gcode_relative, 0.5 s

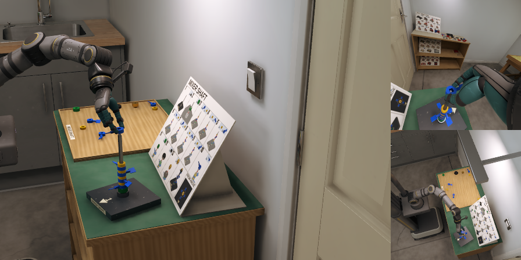R 447 -463 228, 39 -31 -87, -61 -79 0, 11, tips 14 22 105, 13 54 106, 6 37 57. Base. Camera 212 -1771 760, 30 87 -38, 94 -33 0

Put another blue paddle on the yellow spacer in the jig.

G91 G1 X0.0 Y0.0 Z-73.0 A0.0 B0.0 C0.0 S0.0
